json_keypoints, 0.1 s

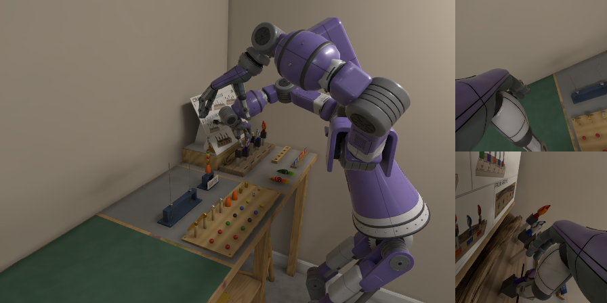R 487 -399 122, -22 -15 -96, -32 -92 22, 47, tips 15 16 124, 23 77 125, 7 79 125, -10 40 64. L 433 299 463, 0 0 -100, -100 0 0, 96, tips 15 12 123, 21 -106 124, 4 -106 125, -13 -107 122. Base. Camera 249 1140 711, 19 -90 -38, -98 -22 3
{"right": {"points": [512.7, -380.9, 237.4, 497.6, -368.1, 114.4, 476.1, -430.1, 128.9], "thumb": [15.4, 15.5, 124.4], "index": [23.4, 76.8, 125.4], "middle": [6.8, 78.7, 125.0], "ring": [-10.0, 40.0, 64.2]}, "left": {"points": [433.2, 298.8, 582.7, 375.4, 298.6, 462.6, 491.4, 298.6, 462.8], "thumb": [15.0, 12.0, 123.1], "index": [21.1, -105.7, 124.2], "middle": [4.0, -106.2, 125.3], "ring": [-12.6, -106.9, 121.5]}, "base": [0.0, 0.0, 0.000]}

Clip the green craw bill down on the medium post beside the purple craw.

{"right": {"points": [512.8, -380.9, 237.4, 497.8, -367.7, 114.3, 476.0, -430.5, 129.0], "thumb": [15.5, 15.0, 124.7], "index": [23.4, 77.8, 125.4], "middle": [6.7, 78.9, 125.4], "ring": [-10.0, 40.3, 65.3]}}
